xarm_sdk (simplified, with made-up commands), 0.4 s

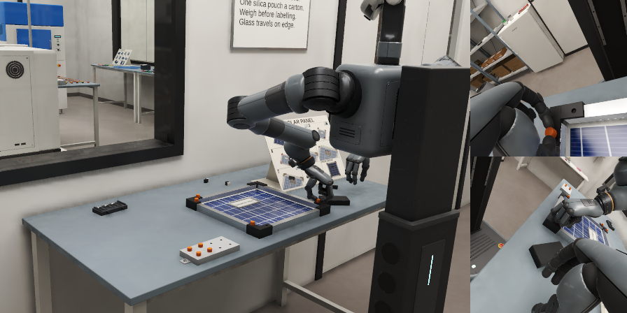R 393 -323 75, 0 0 -100, -9 100 0, 39, tips 17 19 124, 26 75 125, 6 74 125, -13 40 66. L 348 -80 34, 0 0 -100, 77 63 0, 3, tips 17 -30 108, 25 -55 109, 6 -44 66, -13 -42 59. Base. Camera -882 1161 620, 80 -55 -24, -56 -83 4
right.set_servo_cartesian([393.1, -323.3, 75.4, -179.9, 0.1, -174.8])
right.set_gripper_position(347)
right.move_thumb(17.2, 18.7, 123.9)
right.move_index(26.0, 74.6, 125.3)
right.move_middle(5.6, 74.3, 124.7)
right.move_ring(-13.1, 40.0, 66.4)
left.set_servo_cartesian([348.2, -79.8, 33.9, 180.0, 0.3, 129.4])
left.set_gripper_position(25)
left.move_thumb(17.2, -30.1, 107.6)
left.move_index(24.6, -54.7, 109.4)
left.move_middle(5.6, -44.1, 66.4)
left.move_ring(-13.4, -41.8, 59.4)
base.move(0.0, 0.0, 0.0)

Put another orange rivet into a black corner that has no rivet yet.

right.set_servo_cartesian([393.1, -323.1, 75.5, -179.9, 0.1, -174.8])
right.set_gripper_position(348)
right.move_thumb(17.1, 18.9, 123.9)
right.move_index(25.9, 74.7, 125.3)
right.move_middle(5.6, 74.4, 124.6)
right.move_ring(-13.2, 40.0, 66.5)
left.set_servo_cartesian([348.3, -79.9, 33.8, 180.0, 0.3, 129.4])
left.set_gripper_position(39)
left.move_thumb(17.2, -28.6, 107.6)
left.move_index(24.6, -55.9, 109.5)
left.move_middle(5.6, -44.1, 65.8)
left.move_ring(-13.6, -41.8, 58.9)
